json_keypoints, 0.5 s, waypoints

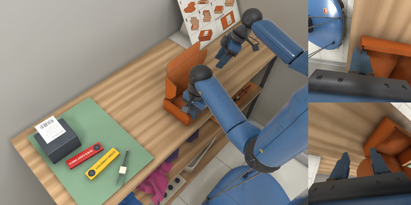R 486 -176 123, 26 28 -93, -62 78 6, 50. L 413 87 51, 0 0 -100, 100 -2 0, 2. Base. Camera 94 630 890, 44 -45 -78, -72 -69 -1
{"right": {"points": [455.2, -208.8, 234.3, 507.6, -203.1, 121.0, 464.5, -148.4, 125.3]}, "left": {"points": [413.0, 86.3, 171.2, 424.7, 86.5, 51.3, 402.3, 86.9, 51.2]}, "base": [0.0, 0.0, 0.000]}

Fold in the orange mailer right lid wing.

{"right": {"points": [534.6, -271.4, 203.6, 586.1, -200.8, 114.3, 520.0, -179.2, 120.5]}, "left": {"points": [412.4, 87.7, 166.0, 422.8, 87.3, 46.0, 402.4, 87.8, 45.9]}}
